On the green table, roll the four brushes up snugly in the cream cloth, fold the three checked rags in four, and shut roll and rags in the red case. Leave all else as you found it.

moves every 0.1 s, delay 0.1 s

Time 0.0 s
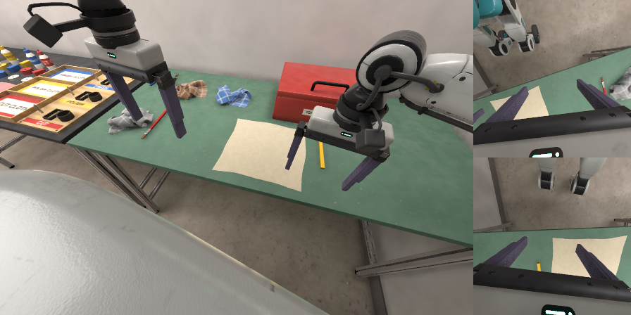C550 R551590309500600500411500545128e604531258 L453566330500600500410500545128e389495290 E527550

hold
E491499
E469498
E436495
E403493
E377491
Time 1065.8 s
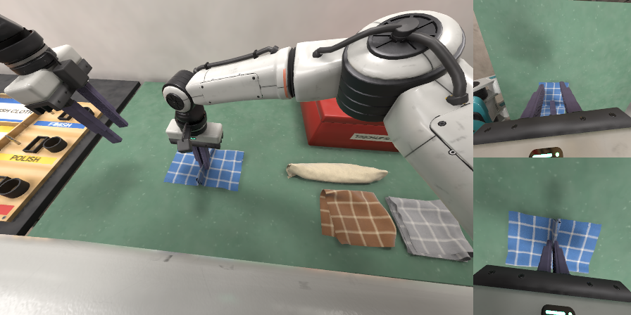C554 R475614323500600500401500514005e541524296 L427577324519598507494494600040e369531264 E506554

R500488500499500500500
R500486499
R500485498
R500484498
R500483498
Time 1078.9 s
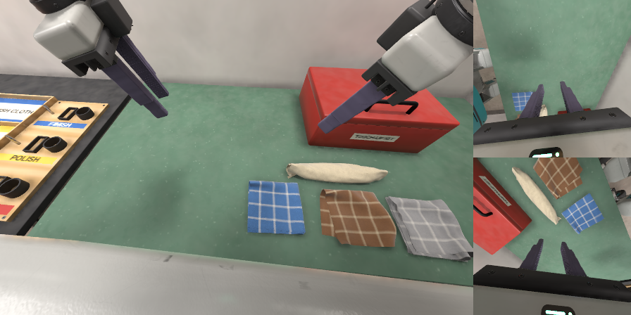C555 R546555311489594533422512439046e621504258 L462555323522596520485483597043e383519284 E506554

B458500500
B449500500
B443500500
B441500500
B444500500
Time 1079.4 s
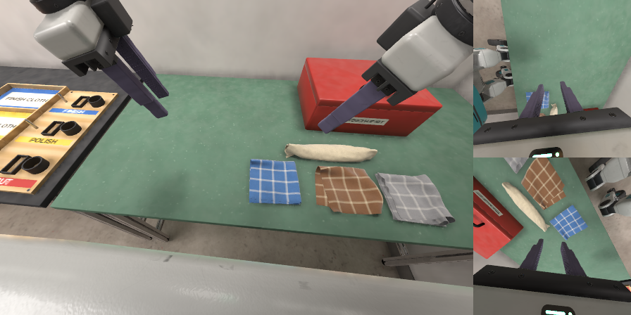C555 R546555311489594533422512439046e621504259 L462555323522596519485484598043e383520284 E506554

B450500500
B459500500
B471500500
B486500500
B497500498
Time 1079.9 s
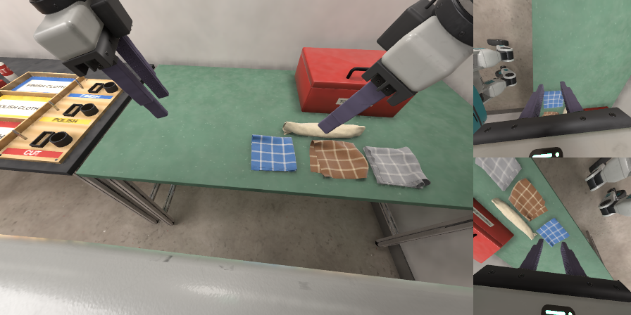C554 R546554311489594533422512439046e622504259 L462554323522596520485483597043e383520285 E506554

B501500493
B501500485
B500500477
L501500500 B500500469
R501500500 B500500462
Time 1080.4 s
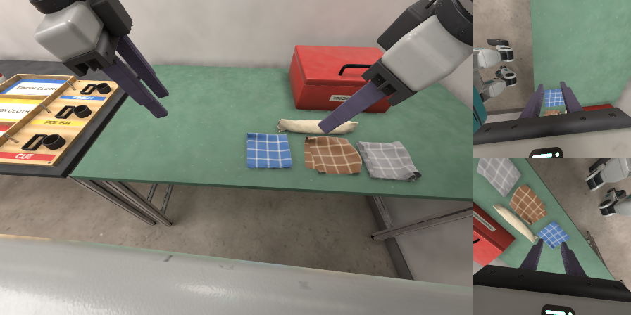C554 R546555311489594533422512439046e622504259 L462555323522596520485483597043e383520284 E506554

B499500455
B499500449
B500500444
L501500500 B500500439
B500500433
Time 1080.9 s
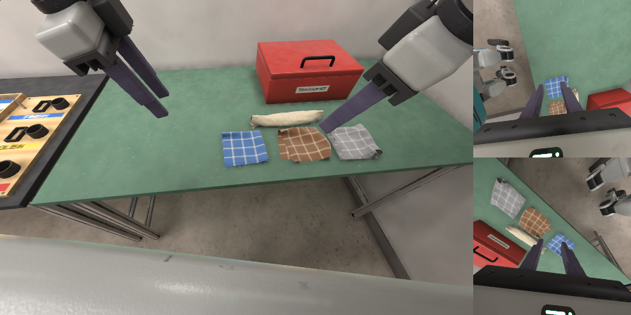C554 R547555311489594533422512439046e622504259 L462555323522596520485483597043e384520284 E506554

R501500499 B500500429
B500500425
B500500422
B500500420
B500500419
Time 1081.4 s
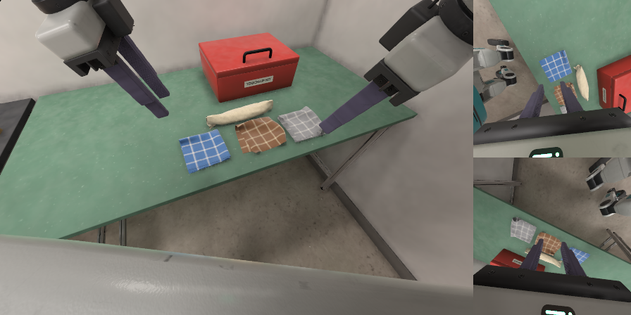C554 R547555311489594533422512439046e622505258 L463555323522596519485484598043e384519284 E506554

B500500418
B500500418
B500500419
B500500420
B500500422
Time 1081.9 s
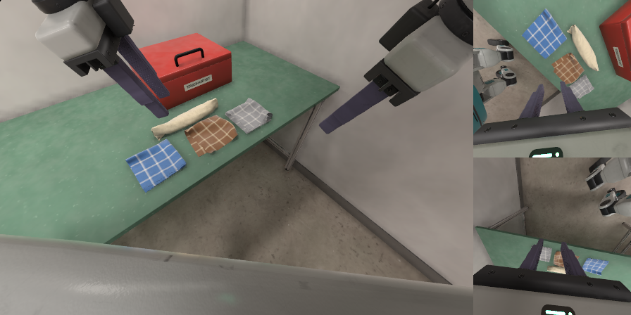C554 R547555311489594533422512439046e622505258 L463555323522596519485484598043e384519284 E506554

B500500425
B500500428
B500500432
B500500437
B500500443
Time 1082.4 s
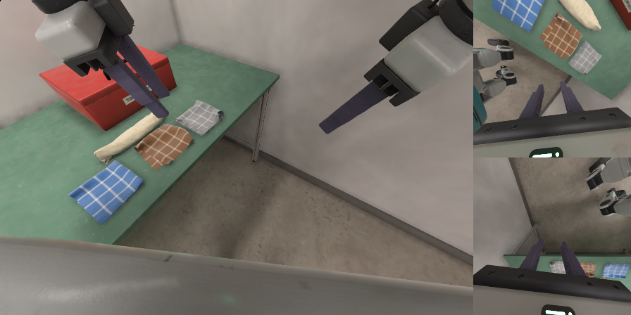C554 R547555311489594533422512439046e622505258 L463555323522596519485484598043e384519284 E506554

B500500449
B500500455
R499500500 B500500461
L499500500 B500500468
B500500475
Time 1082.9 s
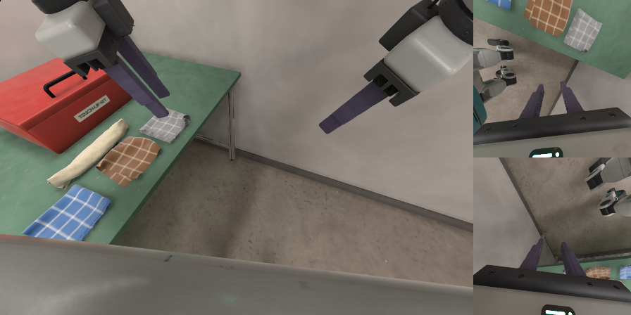C554 R547555311489594533422512439046e622505258 L463555323522596519485484598043e384519284 E506554

L499500500500500499500 B500500483
R499500501 L499500500 B500500491
B502500497
B509500500
B519500501
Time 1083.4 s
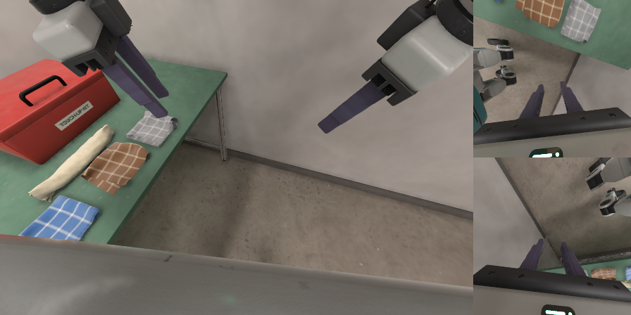C554 R546555311489594533422512439046e622504259 L462555323522596520485484597043e383520284 E506554

B530500500
B540500500
B549500500
B555500500
B560500500
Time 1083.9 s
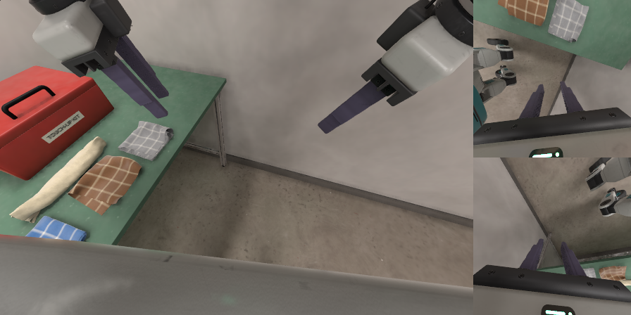C554 R546555311489594533422512439046e622504259 L462555323522595520485483597043e383520284 E506554

B564500500
B566500500
B566500500
B564500500
B561500500
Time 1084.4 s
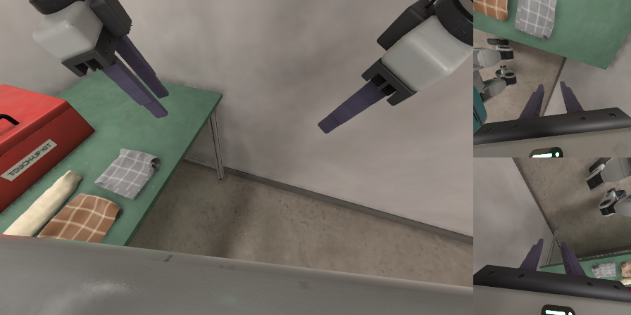C555 R546555311489594533422512439046e621504259 L462555323522596519485484598043e383520284 E506554

B555500500
B548500500
B540500500
B532500500
B522500500
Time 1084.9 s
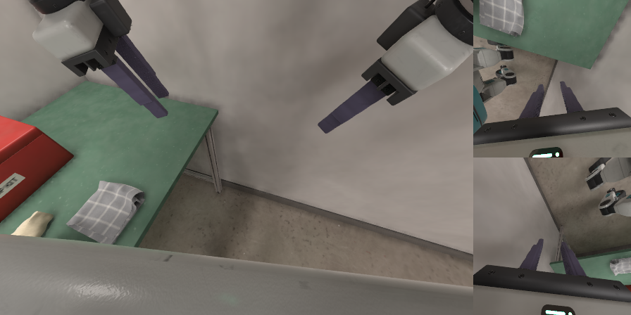C555 R546555311489594533422512439046e621504258 L462555323522596519485484598043e383520284 E506554

B511500500
B502500502
B499500507
B500500515
B502500523
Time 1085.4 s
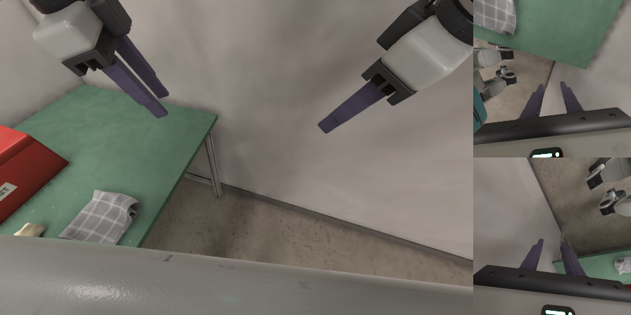C554 R546555311489594533422512439046e621504259 L462555323522596519485484598043e383520284 E506554

B502500530
B502500537
L499500499 B503500544
R499500500 B503500551
R499500501 B503500557
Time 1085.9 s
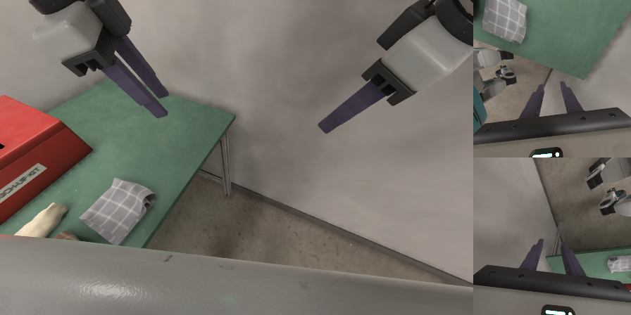C554 R546555311489594533422512439046e621504259 L462555323522595520485483597043e383520284 E506554

B503500562
B504500566
B504500570
L499500500 B504500574
B504500577
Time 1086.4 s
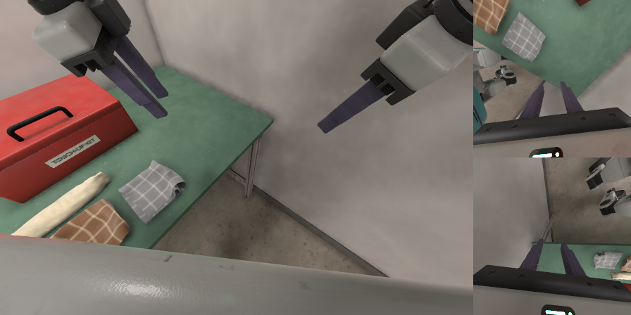C554 R546555311489594533422512439046e621504259 L462555323522595520485484597043e383520284 E506554

R499500500 B504501580
B504501581
B504500582
B504500582
B504500582
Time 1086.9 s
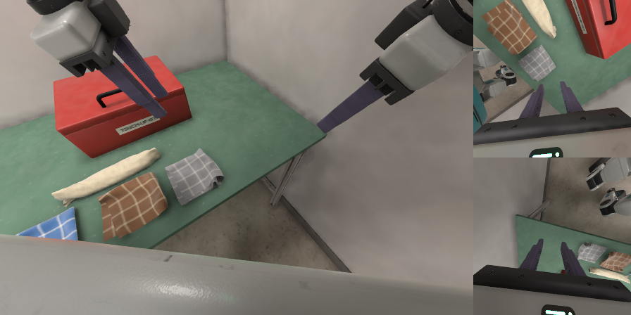C555 R546555311489594533422512439046e621504259 L462555323523595520485484597043e383520283 E506554

B504501581
B504501579
B504500576
B504500573
B503500569
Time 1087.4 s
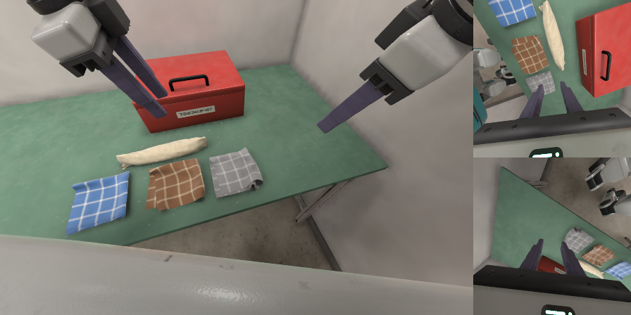C554 R546555311489594533422512439046e621504259 L462555323523595520485484597043e383520283 E506554

B503500564
B503500559
R501500500 L501500500 B503500554
R501500500 B503500548
B502500541
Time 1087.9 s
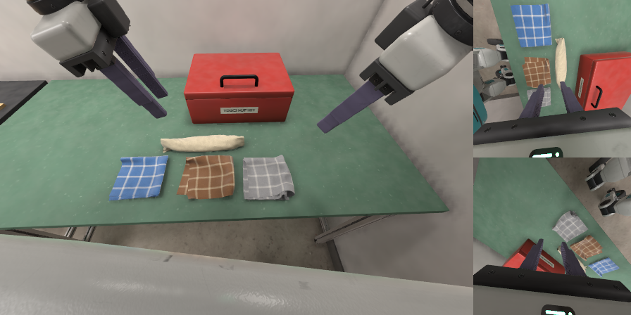C554 R546555311489594533422512439046e621504259 L462555323523595520485484597043e383520283 E506554

B502500534
B501500527
L501500500 B501500520
R501500499 B501500512
L501500501
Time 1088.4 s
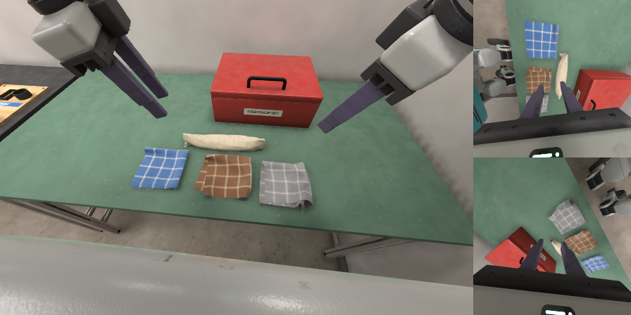C554 R546555311489594533422512439046e621504259 L462555323523595520485484597043e383520284 E506554

L501500501 B509500500
B524500500
B540500500
B548500500
B547500500
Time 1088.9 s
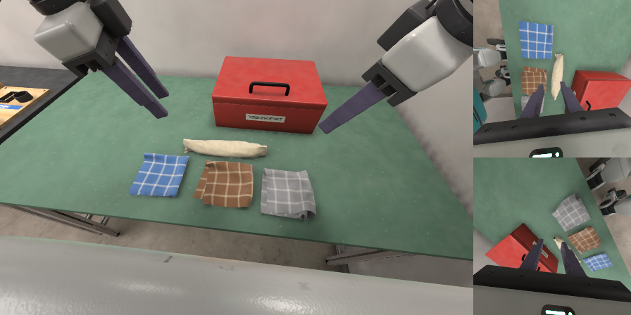C554 R546554311489594533422512439046e622504259 L462555323522595520485483597043e383520284 E506554

B538500501
B523500500
hold
hold
hold
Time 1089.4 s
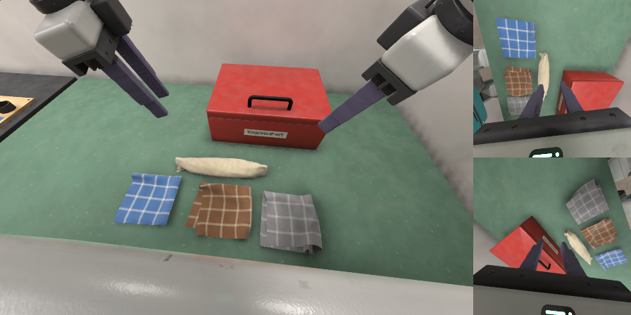C555 R546555311489594532422512439046e621504258 L462555323522596519485484598043e383520283 E506554

hold
hold
hold
hold
E497496
E488482
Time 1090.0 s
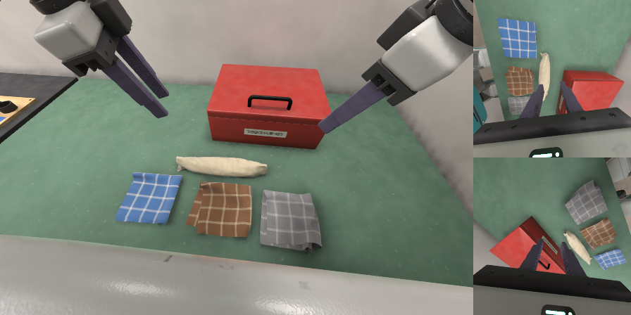C554 R546555311489594533422512439046e622504259 L462555323522595520485484597043e383520284 E506554

E478467
E476463
hold
hold
hold
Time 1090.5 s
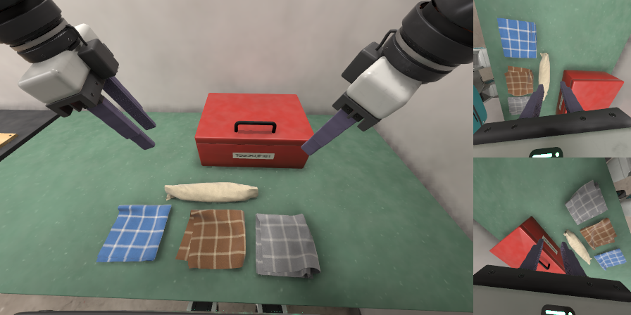C547 R539557313486594532428512432046e619507268 L454557318521595521476484596043e379522271 E501547

hold
hold
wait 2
R496503506505497496497
R493507513510495492500
R491508516512494491500
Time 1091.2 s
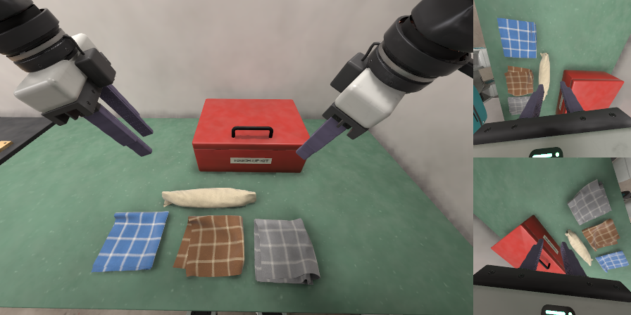C546 R537558315488593536431518430046e617507270 L453557317520596522475484596043e378523270 E500546

R491507516512493491500
R492508515512493491500
R492507515512494491495
R492507515512494491500
R491507515512494491500
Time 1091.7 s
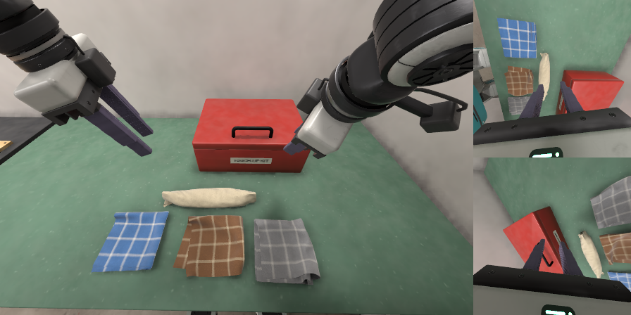C546 R533563324499583555445545430038e609503277 L453557317520596522475484596043e379523270 E500546

R491507514512494491500
R491506514512494491497
R491506515511493491500e482496510
R491506515511493491500
R491505514512494492500
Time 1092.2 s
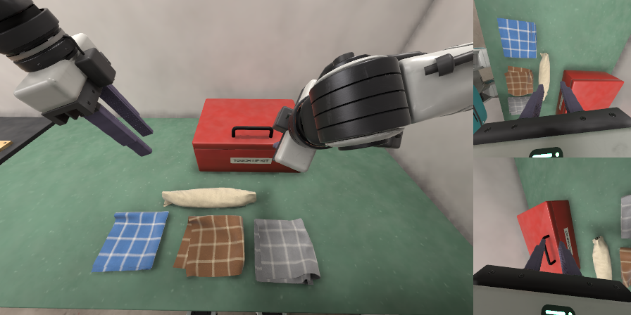C546 R528566332504569572464568437035e599501283 L453557317520596522475484596043e379523270 E500546

R490506514512494492496
R490506514512494491500
R490506514512494491500
R490506514511493491500
R490505514511493491497
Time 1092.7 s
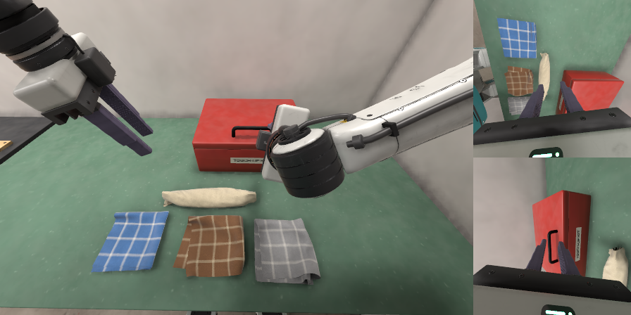C546 R522570340505550586483586451031e587503290 L454557317520596522475484596043e379523270 E500546

R490505513512494491500
R490505512511494492500
R493503507507496495500
Re493498501
R500500500
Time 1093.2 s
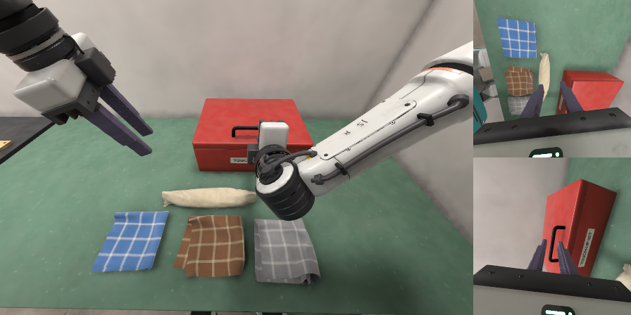C546 R518572346502534594499594466028e577506295 L454557317520596522475484596043e379523270 E500546

hold
hold
hold
R500502507
R501505515
R501507517
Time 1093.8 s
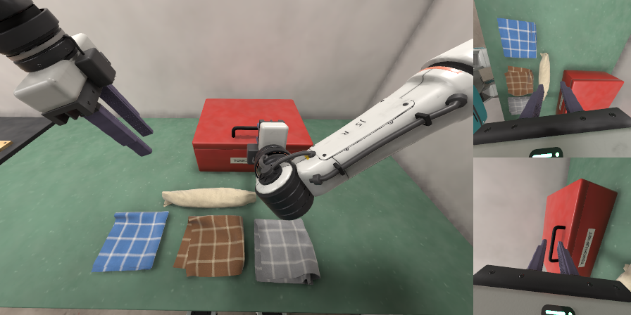C546 R518572347502534594499594466028e577506295 L454557317520595522475484596043e379523270 E500546

R501506516
R500506516
R500506517499500499500
R500506517
R501506515
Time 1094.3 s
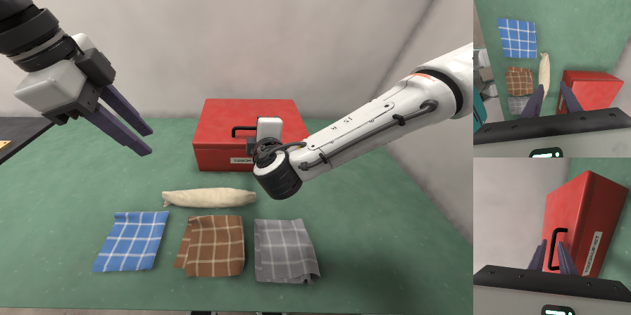C546 R518576356502534594500594466028e577509296 L453557317520595522475484596043e379523270 E500546

R501504509e499501501
hold
hold
R500500499500500500497
hold
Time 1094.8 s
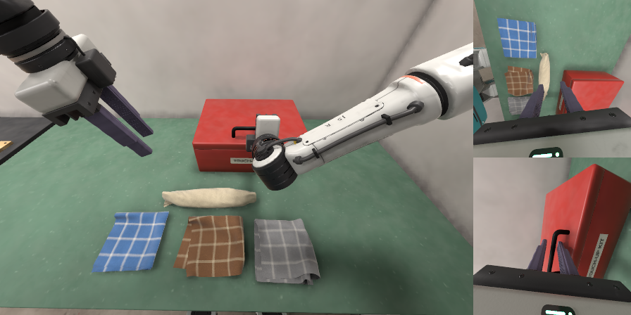C546 R518578360502535594500594465028e577510297 L454558317520595522475484596043e379523270 E500546

hold
hold
hold
R500500500500500500497
hold
R500500500500500500497
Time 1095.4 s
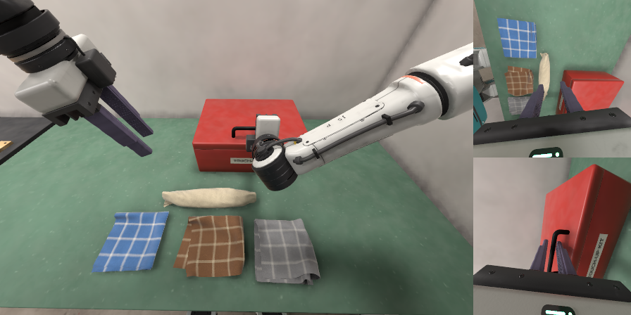C546 R518578360502535594500594465022e577510296 L453558317520595522475484596043e379523270 E500546

hold
R500500500500500500497
hold
R500498501500500500497
hold
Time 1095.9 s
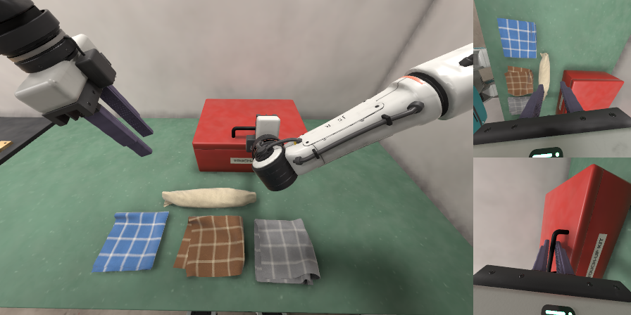C546 R518578360502535594500594465017e577510296 L453558317520595522475484596043e379523270 E500546

R500498501501500500497
hold
R500499501501500500497
hold
hold
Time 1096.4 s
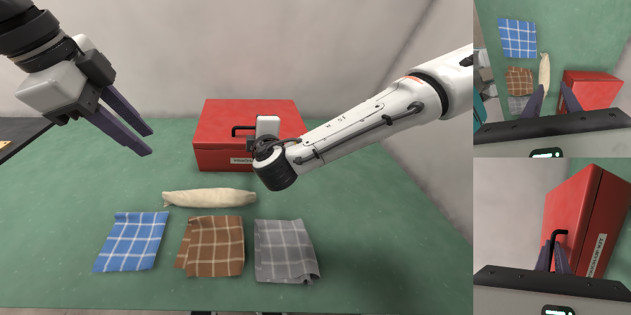C546 R518578360502535594499594465012e577510297 L453558317520595522475484596043e379523270 E500546

hold
hold
R499496501500499499500 L500500507504496496500
R499494502 L501500513507492493500
R499491503500499499500 L501499515508490492500
R499490503499499500500 L501499515509490491500
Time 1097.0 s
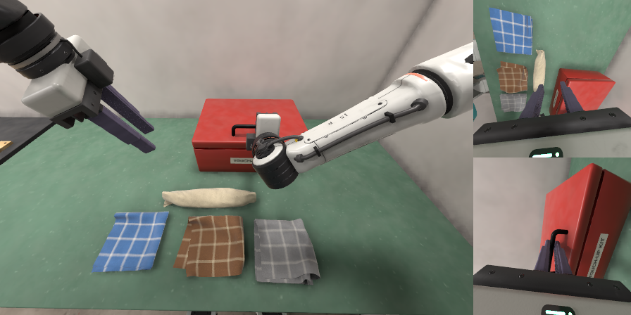C546 R518577360502535594499594465012e578509296 L454558321525592530467479592043e377524268 E500546

R499489504499499500500 L501499515509491491500
R499488504499499499500 L500499516509491491500
R499487505499500499500 L500499516509490491500
R499487505498500499500 L500499515509490491497
R499486506498499499500 L500499515508491491500
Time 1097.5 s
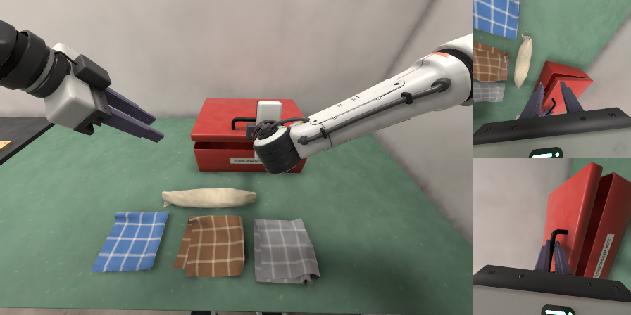C546 R518571362502539592499592461012e580506294 L454557329532581550446472580043e372529261 E500546

R499485506e504489493 L499499516508491492500
R499486506499499500500e503489493 L499499515509490492500
R499487506498499500500 L499498515509490491500
R500486507498499499500 L500498515509491491500
R500486507498499499500 L499498515509491492500
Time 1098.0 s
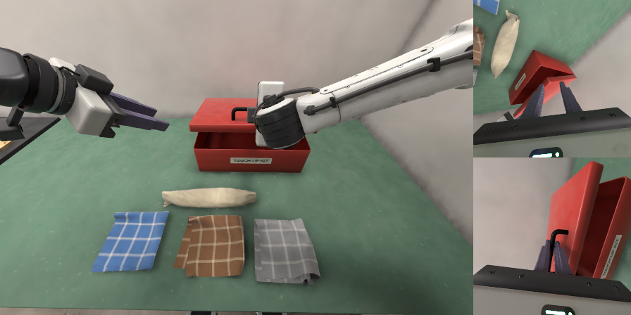C546 R518564365502543590499590457012e582501291 L454556338533566568429471563040e369532256 E500546

R500486508498499499500 L499498515509490492500
R500487508 L499499515508490491500
R500488508499499500500 L499499514508491491500
R500487508498499500500 L498498514509491492497
R500487509498500499500 L498498514509490492500
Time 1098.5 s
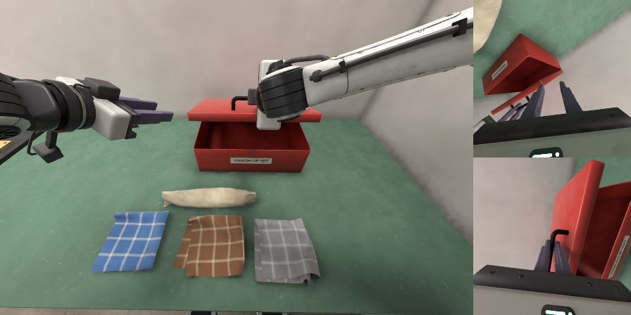C546 R518558368501547588499588453012e584498289 L453555346529548583414474545040e369536255 E500546

R500488509498500499500 L498498515509490491500
R500489508498499499500 L498498515509491491500
R500488509498499499500 L498498514509491492500e505508510
R500488509 L498498514509490492500
R500489509499499500500e498495497 L497497514509490491500
